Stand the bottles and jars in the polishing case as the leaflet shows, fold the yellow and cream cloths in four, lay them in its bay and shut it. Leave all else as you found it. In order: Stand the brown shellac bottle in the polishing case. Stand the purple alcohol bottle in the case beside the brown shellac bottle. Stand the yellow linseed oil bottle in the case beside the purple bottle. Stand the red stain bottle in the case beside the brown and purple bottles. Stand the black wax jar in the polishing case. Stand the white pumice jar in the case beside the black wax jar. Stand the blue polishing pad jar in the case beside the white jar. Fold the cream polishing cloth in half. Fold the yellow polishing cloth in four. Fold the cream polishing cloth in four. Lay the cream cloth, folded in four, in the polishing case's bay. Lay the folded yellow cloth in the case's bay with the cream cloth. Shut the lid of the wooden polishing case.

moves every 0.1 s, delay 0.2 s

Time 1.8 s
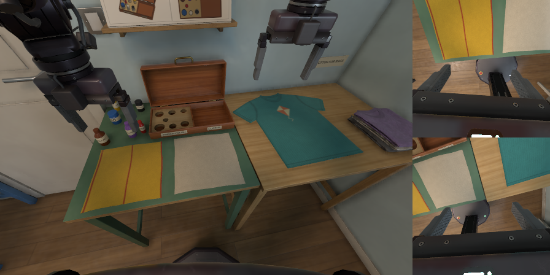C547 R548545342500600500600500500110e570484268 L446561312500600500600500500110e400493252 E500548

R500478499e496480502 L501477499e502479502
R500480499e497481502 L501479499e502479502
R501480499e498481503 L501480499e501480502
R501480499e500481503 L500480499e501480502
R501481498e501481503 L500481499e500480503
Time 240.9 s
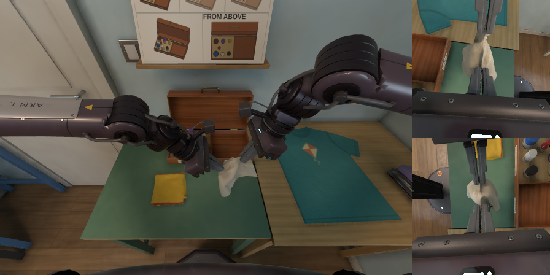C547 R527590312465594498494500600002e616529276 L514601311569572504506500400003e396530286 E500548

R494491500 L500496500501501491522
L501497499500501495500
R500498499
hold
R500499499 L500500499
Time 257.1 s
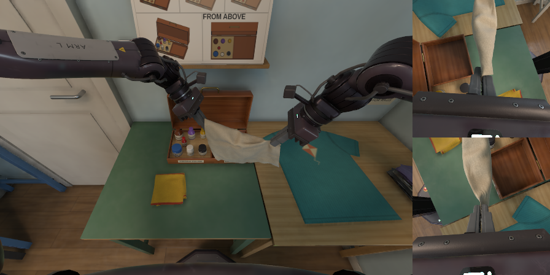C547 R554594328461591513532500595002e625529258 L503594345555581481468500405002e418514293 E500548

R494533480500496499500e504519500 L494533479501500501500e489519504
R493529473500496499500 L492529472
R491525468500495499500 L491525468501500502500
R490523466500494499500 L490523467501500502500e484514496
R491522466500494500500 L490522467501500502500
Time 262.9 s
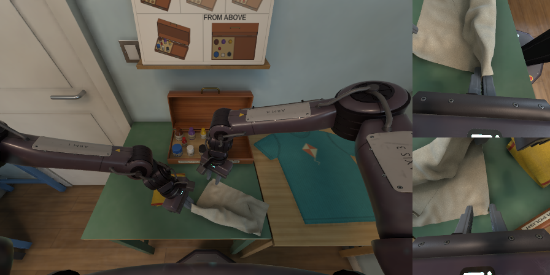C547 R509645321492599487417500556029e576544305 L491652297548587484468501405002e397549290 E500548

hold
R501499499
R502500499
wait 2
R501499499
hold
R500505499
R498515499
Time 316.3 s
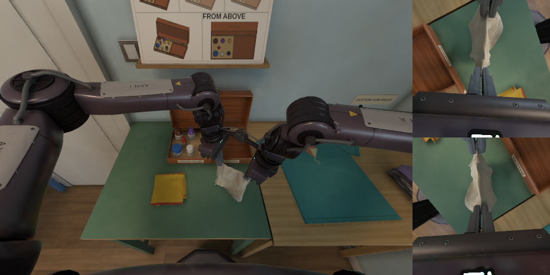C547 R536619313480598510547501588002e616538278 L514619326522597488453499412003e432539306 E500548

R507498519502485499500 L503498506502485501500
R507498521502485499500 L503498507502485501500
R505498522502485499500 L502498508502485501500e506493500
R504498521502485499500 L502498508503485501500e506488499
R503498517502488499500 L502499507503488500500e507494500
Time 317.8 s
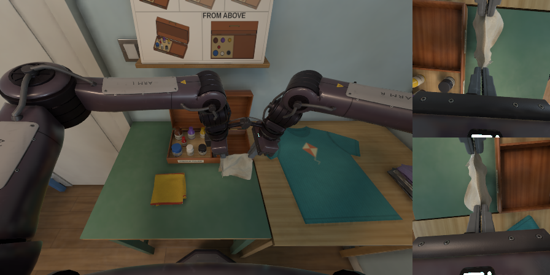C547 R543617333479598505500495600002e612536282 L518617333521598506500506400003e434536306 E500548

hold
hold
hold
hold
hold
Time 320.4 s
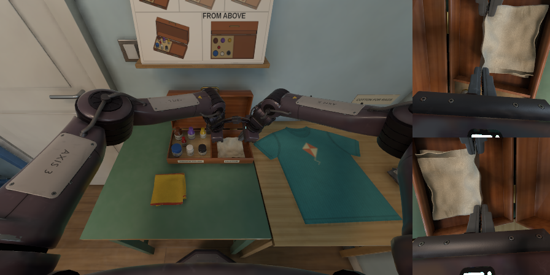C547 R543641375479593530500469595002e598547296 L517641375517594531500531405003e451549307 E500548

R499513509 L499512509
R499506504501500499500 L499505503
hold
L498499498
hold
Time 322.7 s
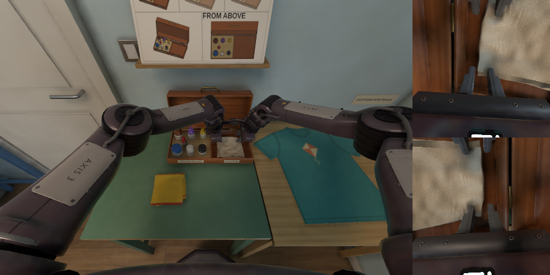C547 R543649383479592533499466594022e591553300 L517648383517593534500534406022e459557306 E500548

R499484498e499492501 L498481497
R499476491500500500518e506486498 L498471489500499499518e487479505
R498473484e510484494 L497465482499499499500
R498475475498500500500 L493467472498498500500
R498480467496500500500 L491473461497497500500
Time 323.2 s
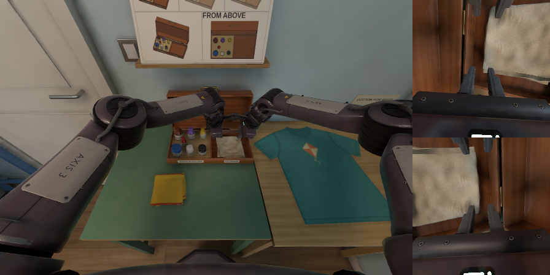C547 R543641382479592533499466594022e592549299 L517640382517592534501534406022e457552306 E500548

R497485461495500500500 L488478453495496500500
R495489456494500500500 L485480450495496500500e470484498
R491491455494500500500 L480482451495496499500e467486496
R486493456494500500500 L473486454495495499500e465491494
R481496458493500500500 L465491458494495500500
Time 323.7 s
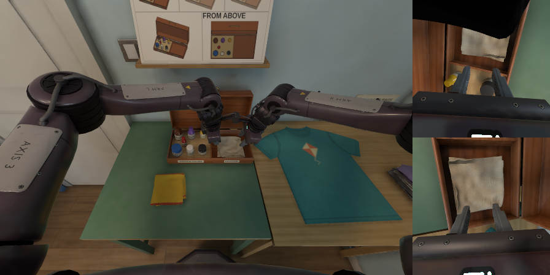C547 R541633363479594525499474597040e602543293 L511626360515594529507528404040e439540307 E500548

R474498461492500500500 L459494463494495500500
R469500464492500500500 L457496465494495499500
R466502466492500500500 L456497465495495499500
R463502470492500500500 L454498467495495500500e460499479
R460502474493499500500 L453498470495496500500e461497475
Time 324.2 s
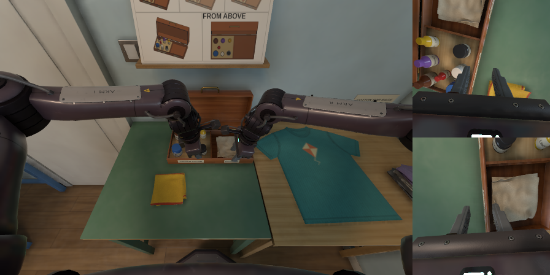C547 R528632342479597513500487599040e602542293 L491622339514597521517519403040e416537301 E500548

R459503480494500500500 L452499474495496500500e459502471
R457504485495500500500 L450500477495496500500e461506468
R456504490496500500500 L449500481496496500500e462507464
R455505495496500500500 L448500484496497500500e465506461
R455505498497500500500 L448501487496497500500e472507462
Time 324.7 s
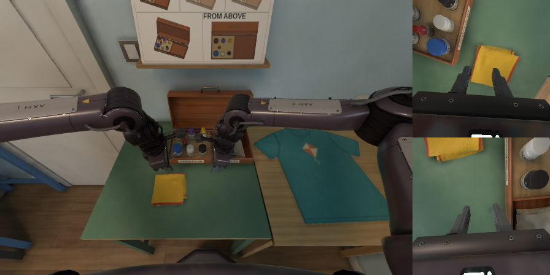C547 R506634331479598501499499600040e588544301 L465621325513598515524511404040e393538285 E500548

R456505500498500500500 L448501489496497500500e476507462
R457505501498500501500 L448501490497497500500
R457505502498500501500 L448501490497497500500
R459504501e455503500 L449501490497497501500
R461504501499500500500 L451500491497497501500
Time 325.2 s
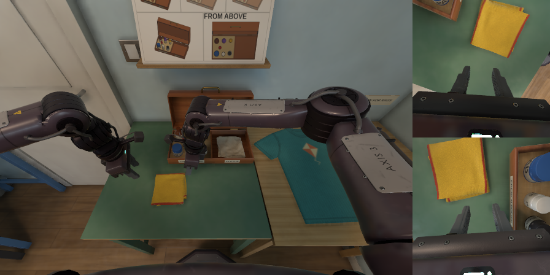C547 R481637331479598495500505600040e565548308 L436622318514599509530505405040e377542262 E500548

R468504501499500500500 L459500491497497500500
R476503501 L470501493498498500500
R485500500500500501500 L482500496499499501500
L494499498
R501499499
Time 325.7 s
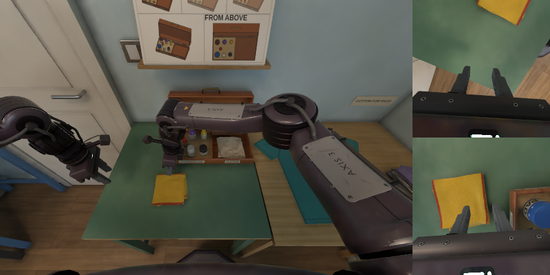C547 R463640332480598493499507600040e544551307 L414623314514599505534500406040e373547246 E500548

hold
R501499499500500500500
L500499499
hold
hold
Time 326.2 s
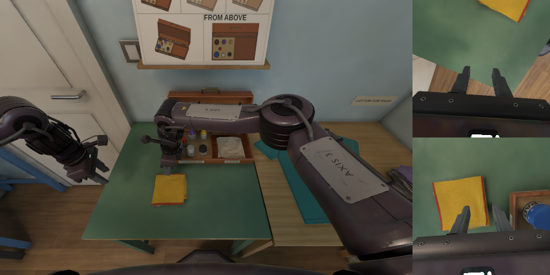C547 R462640332479598493499507600040e542551306 L413623314513599505535500406040e372547246 E500548

hold
R503499499 L503499500
L504499500
hold
hold
hold
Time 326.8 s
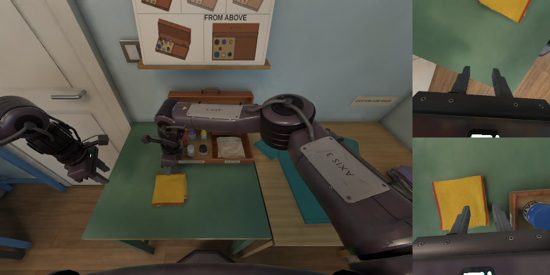C547 R463640332479598493499507600040e542551306 L414623315513599505535500406040e372547246 E500548

R500507498500498500500
R498515498500497500500
R496521499500496500500
R496524499500496501500
R497522498500497501500
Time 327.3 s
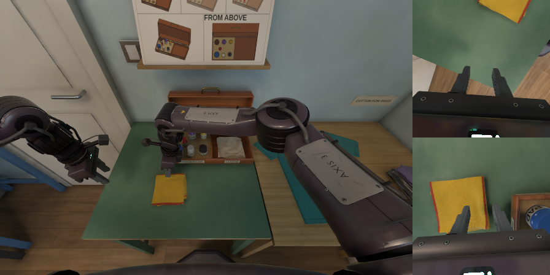C547 R462645332480598492496507600040e541553306 L414623315513599505535500406040e372547246 E500548

R500518499 L501498499
R501512499
R502508499501500500492
R501503498
R501501497500500500484
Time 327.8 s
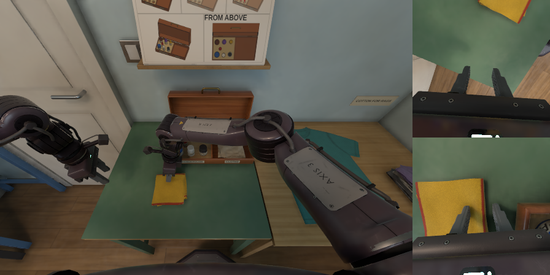C547 R461655332479597491492507599040e536559304 L414623315513599505535500406040e372547246 E500548

R501501496
R502501497500500500490
R502501496500500500490
R502501495500500500492
R502501493500500500492
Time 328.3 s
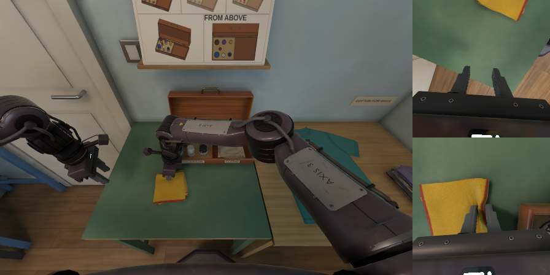C547 R460655331479597491492507599015e537559304 L414623315513599505535500406040e372547246 E500548

R503501494500500500495
R502501493500500500495
R502501493
hold
R502501497
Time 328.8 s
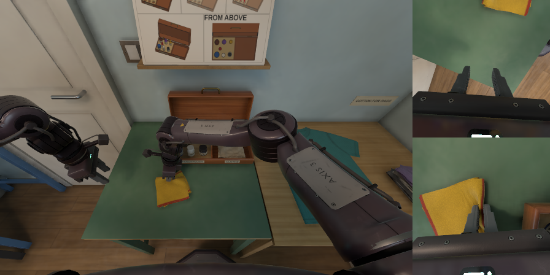C547 R461655328479597491492507599009e538559305 L414623315513599505535500406040e372547246 E500548

hold
hold
R501490501501501500500
R501478503
R502468506501502500500e501479503
R504464506502502500500e504477503
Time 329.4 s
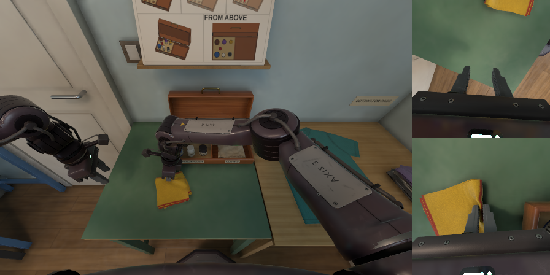C547 R461652328479597492493506600007e539559305 L414623315513599505535500406040e372547246 E500548

R511460503502502500500
R520459499502502500500
R530461495502502500500
R536463494502502500500
R541468494502502500500
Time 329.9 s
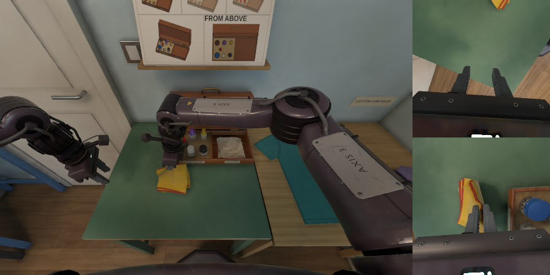C547 R467632330479598497497503600007e548547307 L414624315513599505535500406040e373547246 E500548

R544475496502501499500e540485496
R546484499502501499500e540487493
R547492502
R548497504501500500500
R548501505502500500500
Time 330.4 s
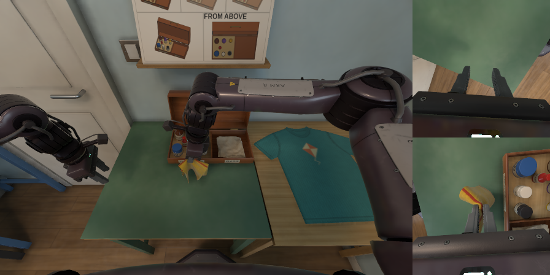C547 R490617329479598502500498600007e571537306 L413622315513599505535500406040e372547246 E500548

R548502505502500500500
R548501505
R547501505501500500500e532498482
R544501505502500500500
R536500504
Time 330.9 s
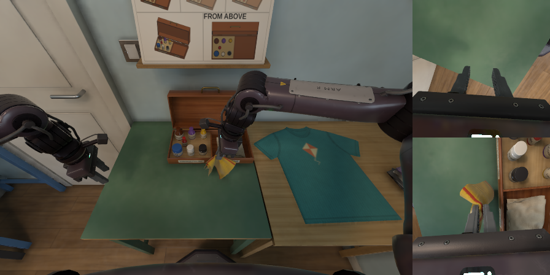C547 R516618332479598504500496600007e594538298 L413622315513599505535500406040e372547246 E500548

R526500502501500499500
R513500501
R504500500
R501500499500500500500
hold
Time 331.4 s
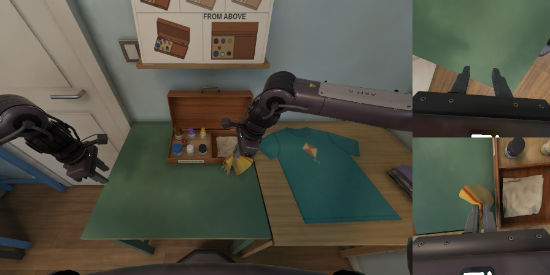C547 R529618334480598506500493600007e605538291 L413622315513599505535500406040e372547246 E500548

hold
hold
hold
hold
hold
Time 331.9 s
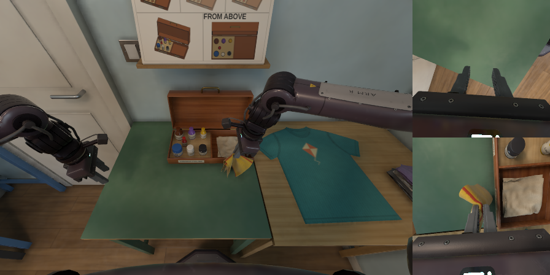C547 R530618334480598506500493600007e605538290 L413622315513599505535500406040e372547246 E500548

hold
hold
R501499499
hold
hold
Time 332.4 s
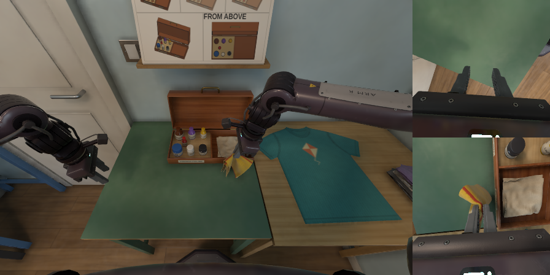C547 R530618334480598506500493600007e605538290 L413622315513599505535500406040e372547246 E500548

hold
hold
hold
hold
hold
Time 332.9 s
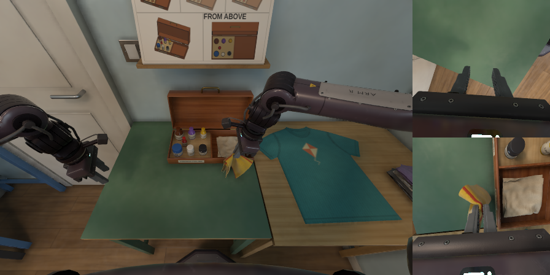C547 R530618334480598506500493600007e605538290 L413622315513599505535500406040e372547246 E500548

hold
hold
hold
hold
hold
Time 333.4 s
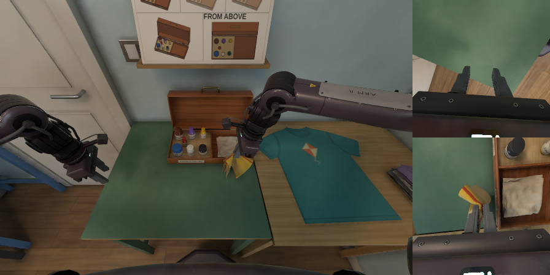C547 R530618334480598506500493600007e605538290 L413622315513599505535500406040e372547246 E500548

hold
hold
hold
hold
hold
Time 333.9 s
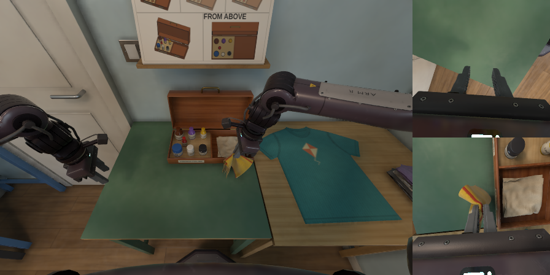C547 R530618334480598506500493600007e605538290 L413622315513599505535500406040e372547246 E500548

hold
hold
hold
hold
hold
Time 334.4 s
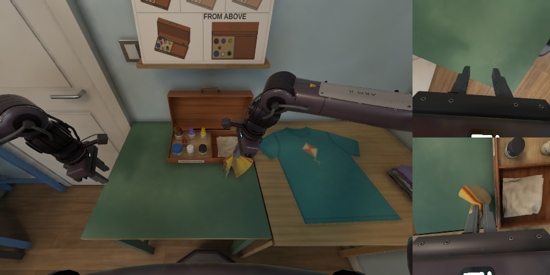C547 R530618334480598506500493600007e605538290 L413622315513599505535500406040e372547246 E500548

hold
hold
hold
R501507507502500500500
R501515516504500501500
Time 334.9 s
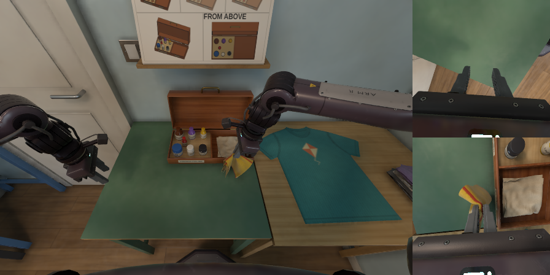C547 R530618334480598506500493600007e605538290 L413622315513599505535500406040e372547246 E500548

R501521523506500501500
R500523527507500500500
R500524527508500500500
R500523527508500500500
R501520528508500500500e491508507
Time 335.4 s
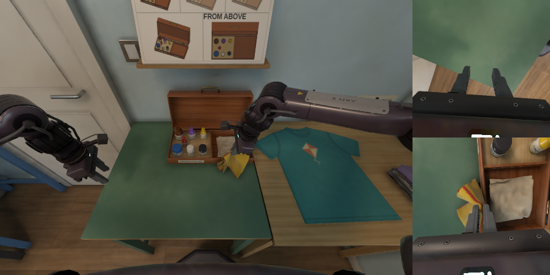C547 R529628346479597515499484599007e603542293 L413622315513599505535500406040e372547246 E500548

R501516530507500500500
R501512531506500500500
R501511531505500501500
R501509531504500501500
R501507529503500500500
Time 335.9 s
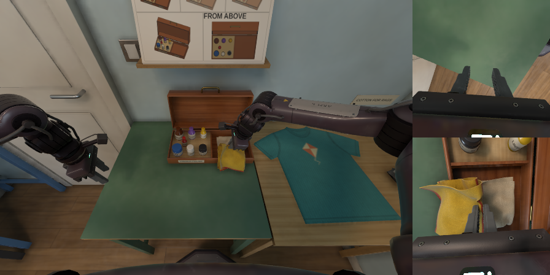C547 R529638363479594527499472596007e598547297 L413622315513599505535500406040e372547246 E500548

R500507527503500500500
R500509524503500500500
R501509520503500500500
R501509515
R501505508
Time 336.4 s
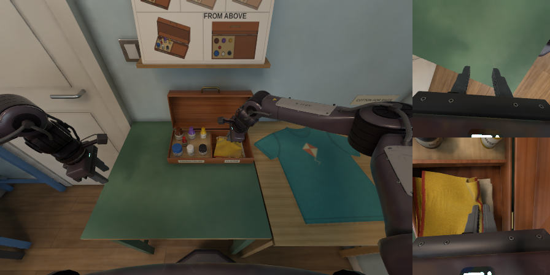C547 R529643378479592532499467595007e589551301 L413622315513599505535500406040e372547246 E500548

R501501501501500500500
R501499498e498497500
hold
hold
hold
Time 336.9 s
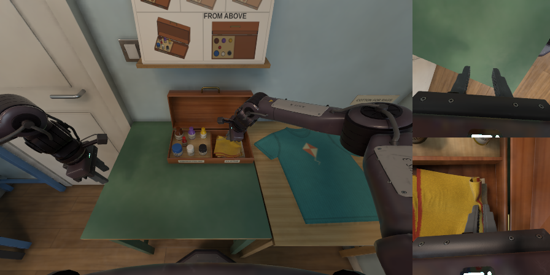C547 R529645381479592533499466594007e586553303 L413622315513599505535500406040e372547246 E500548

hold
hold
R500499499
hold
hold
hold
R501500499500500500517
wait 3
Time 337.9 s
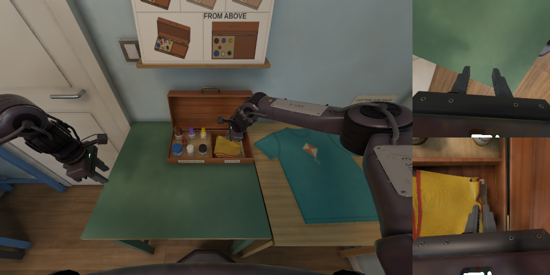C547 R529645381479592533499466594007e586552303 L413622315513599505535500406040e372547246 E500548

hold
hold
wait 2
R501499500
R501499504
R501499506
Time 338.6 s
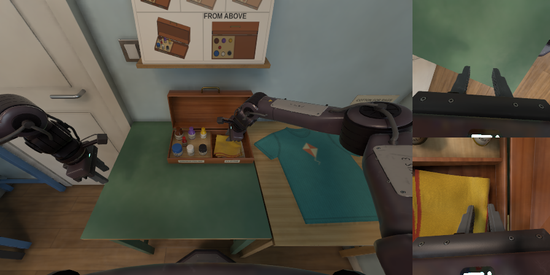C547 R529645381479592533499466594024e586552303 L413622315513599505535500406040e372547246 E500548

R501498507
R501492505501501500500
R501481500502501500500
R500469496504501500504
R497461495507501499500
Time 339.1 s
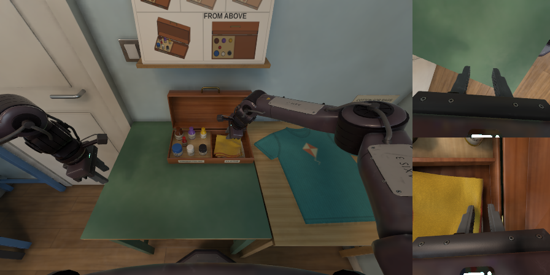C547 R529644385479592533499466594024e584552303 L413622315513599505535500406040e372547246 E500548

R493460497511501498500
R488463500514502498500e506484496
R486467502517503498500
R485468503518503497500
R485467504518503497500
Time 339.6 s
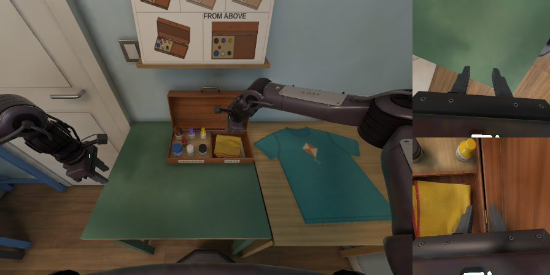C547 R526625384482586549501451587028e590543301 L413622315513599505535500406040e372547246 E500548

R484465505518503497500
R484465506517503497500e487491505
R484465509517503498500e485489505
R484465511518503498500e482490506
R484464511518503497500
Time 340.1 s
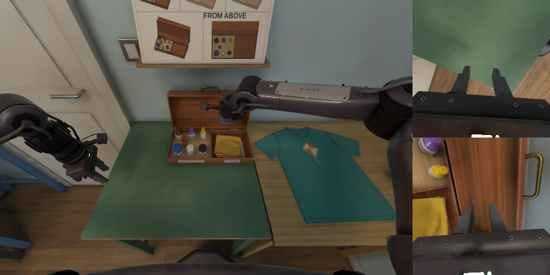C547 R517606387490565575502424565028e588538301 L413622315513599505535500406040e372547246 E500548

R485467513517503497500
R487472517516503498500
R491481519512502498500
R496493520508501499500
R500500515504501500500
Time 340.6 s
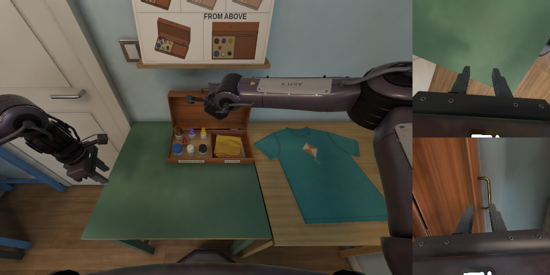C547 R508589395498538593501407538028e579534304 L413622315513599505535500406040e372547246 E500548

R502501506
hold
hold
hold
hold
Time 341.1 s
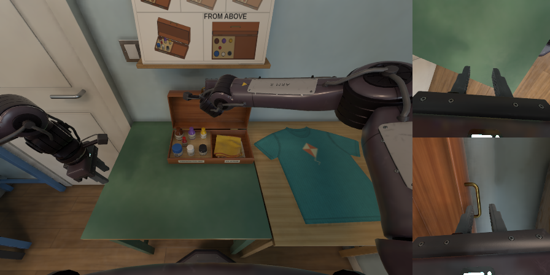C547 R507588401500531595500405531028e574535305 L413622315513599505535500406040e372547246 E500548

R501502509e491500502
R501505518
R501506521
R501506519
R501505517
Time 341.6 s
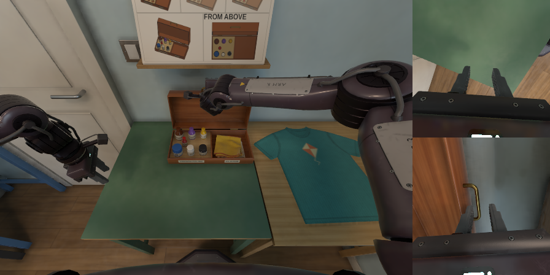C547 R507589406500531595500405531028e572535306 L413622315513599505535500406040e372547246 E500548

R501504514501500500488
R501503507
R501503501500499500472
R502502498
R502501498
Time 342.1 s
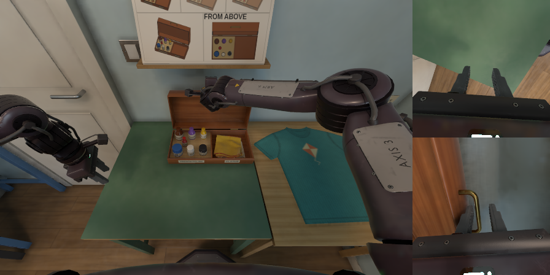C547 R506592415500531595500405531028e567539307 L413622314513599505535500406040e372547246 E500548

hold
hold
R502497493499500499500
R502495487498500499500
R502494478497500499500e506493498
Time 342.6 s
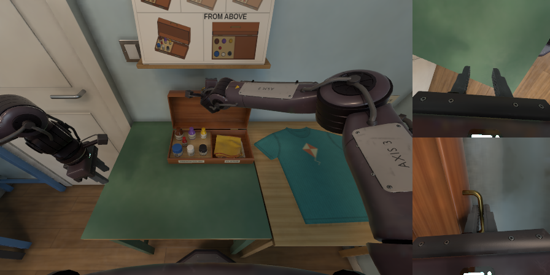C547 R506594414499531595500405531008e567539307 L413622314513599505535500406040e372547246 E500548

R502493469496500499500e509492498
R502495461494500498500e512494497
R502498457493500498500e512497497
R502502453493500499500e512500497
R502507451492500499500e510502497
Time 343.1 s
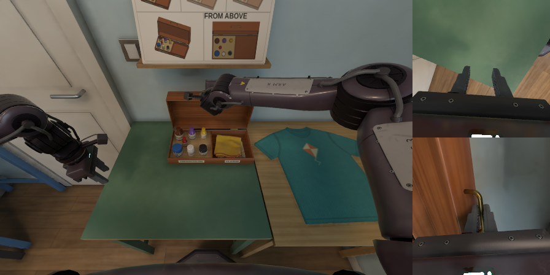C547 R507592401499538592501408538008e574536305 L413622314513599505535500406040e372547245 E500548

R502513450491500499500e506506499
R502518451491500499500e502509501
R502523453491499499500e500510502
R502528456491499499500e498510502
R502533460490500499500
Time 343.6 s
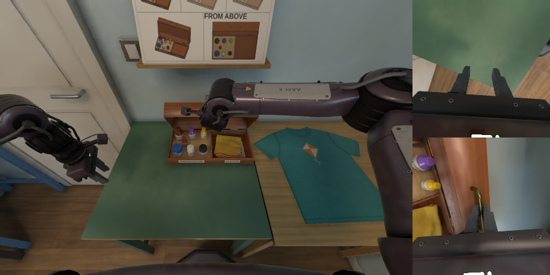C547 R507597376499551586501414551008e580538304 L413622314513599505535500406040e372547246 E500548

R502536464490500499500e491508504
R502538468491500499500e488503504
R502538472492500499500e490506503
R502536477492500499500
R502534482493500500500
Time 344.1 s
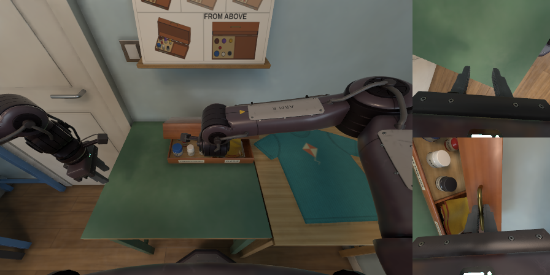C547 R507614355499564577500423564008e577541306 L413622315513599505535500406040e372547246 E500548

R502529486494500500500
R502525489495501500500
R502520492496501500500
R502516494497500500500
R501512496498500500500
